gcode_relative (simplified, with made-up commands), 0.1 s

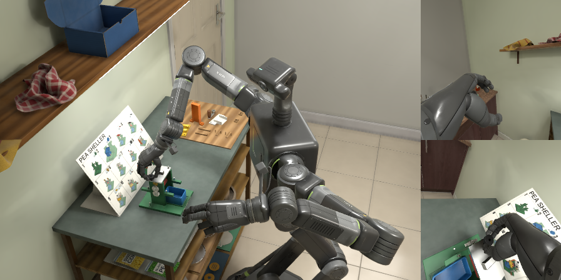R 461 -174 166, 0 0 -100, 99 15 0, 19, tips 17 30 124, 23 64 125, 6 65 125, -10 42 59, -22 41 53. L 333 420 508, 61 -45 -65, -80 -35 -50, 61, tips 15 -8 124, 24 -85 125, 6 -85 125, -10 -40 66, -21 -39 59. Base. Camera 406 1268 1382, -11 -80 -59, -99 16 -3

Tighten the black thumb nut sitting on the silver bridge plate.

T1 G91 G1 X0.0 Y0.0 Z0.0 A0.0 B-0.1 C-5.2 S17.4
T1 M100 (index) 0.5 1.5 0.6
T1 M100 (middle) 0.0 1.4 0.4
T2 G91 G1 X0.4 Y0.6 Z-0.3 A0.0 B0.0 C0.0 S61.6
